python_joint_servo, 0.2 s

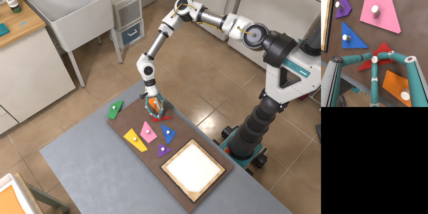R joints 43 86 -78 89 -54 49 -92, 428 -410 41, 17 49 -86, -28 -81 -52, 14, tips 0 -12 200, 12 7 200, -12 7 200. Torso joints 432. Base. Camera 881 90 1233, -36 -38 -85, -73 69 0
arm.servo_j([0.751, 1.508, -1.358, 1.558, -0.940, 0.852, -1.606])
arm.gripper.move(0.014)
arm.move_thumb(0.000, -0.012, 0.200)
arm.move_index(0.012, 0.007, 0.200)
arm.move_middle(-0.012, 0.007, 0.200)
torso.move(0.432)
base.move(0.000, 0.000, 0.000)

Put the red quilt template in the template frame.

arm.gripper.move(0.000)
arm.move_thumb(0.000, -0.002, 0.196)
arm.move_index(0.000, 0.000, 0.195)
arm.move_middle(0.001, -0.001, 0.195)
